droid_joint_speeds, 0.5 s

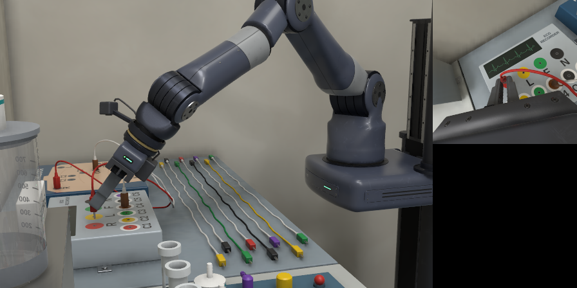R joints -32 62 50 -38 47 68, 707 292 963, 59 -16 -79, -26 -97 0, 11. Torso joints 540. Base. Camera 718 1205 1237, -23 -95 -20, -97 24 -2

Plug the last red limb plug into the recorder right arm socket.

[0.00, 0.07, 0.01, -0.05, -0.06, 0.07, 1.00, 0.000, 0.000, 0.000, 0.000]
